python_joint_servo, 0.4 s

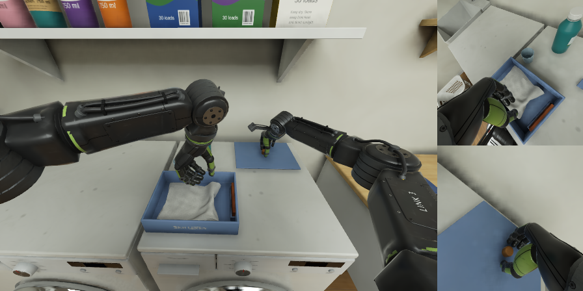R joints 87 50 -91 62 67 -56 39, 654 -429 880, -1 -1 -100, 95 -32 -1, 40, tips 15 19 124, 21 74 125, 4 74 125, -12 75 121, -28 76 109. L joints 109 -1 -89 83 92 -99 140, 445 -101 1021, -8 -38 -92, -56 -75 36, 14, tips 15 -32 124, 21 -61 125, 4 -62 126, -13 -62 122, -27 -64 109. Torso joints 351. Base. Camera 108 -29 1339, 79 -25 -56, -31 -95 0
right.servo_j([1.518, 0.868, -1.585, 1.082, 1.168, -0.982, 0.673])
right.gripper.move(0.040)
right.move_thumb(0.015, 0.019, 0.124)
right.move_index(0.021, 0.074, 0.125)
right.move_middle(0.004, 0.074, 0.125)
right.move_ring(-0.012, 0.075, 0.121)
right.move_little(-0.028, 0.076, 0.109)
left.servo_j([1.911, -0.015, -1.555, 1.445, 1.608, -1.735, 2.448])
left.gripper.move(0.014)
left.move_thumb(0.015, -0.032, 0.124)
left.move_index(0.021, -0.061, 0.125)
left.move_middle(0.004, -0.062, 0.126)
left.move_ring(-0.013, -0.062, 0.122)
left.move_little(-0.027, -0.064, 0.109)
torso.move(0.351)
base.move(0.000, 0.000, 0.000)

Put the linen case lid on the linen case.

right.servo_j([1.519, 0.869, -1.584, 1.083, 1.168, -0.983, 0.672])
right.move_ring(-0.012, 0.074, 0.121)
left.servo_j([1.923, 0.008, -1.546, 1.445, 1.617, -1.749, 2.425])
left.move_index(0.021, -0.062, 0.125)
